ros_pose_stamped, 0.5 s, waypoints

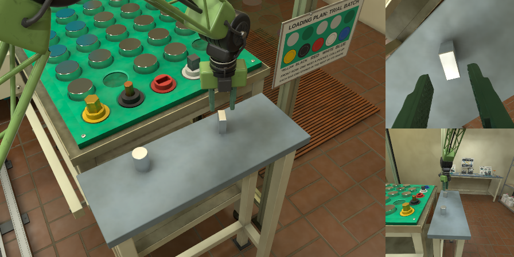R 898 -124 82, 0 0 -100, 59 -81 0, 42. Base. Camera 265 -464 755, 57 39 -72, 54 -84 -4
pose: {position: {x: 0.8980, y: -0.1239, z: 0.0823}, orientation: {x: 0.951, y: 0.308, z: -0.001, w: 0.002}}
gripper: {position: 0.0416}
base: {forward: 0.0000, left: 0.0000, turn_left: 0.000}

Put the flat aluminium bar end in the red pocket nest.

pose: {position: {x: 0.8984, y: -0.1240, z: 0.0449}, orientation: {x: 0.951, y: 0.308, z: -0.001, w: 0.002}}
gripper: {position: 0.0016}
base: {forward: 0.0000, left: 0.0002, turn_left: 0.000}
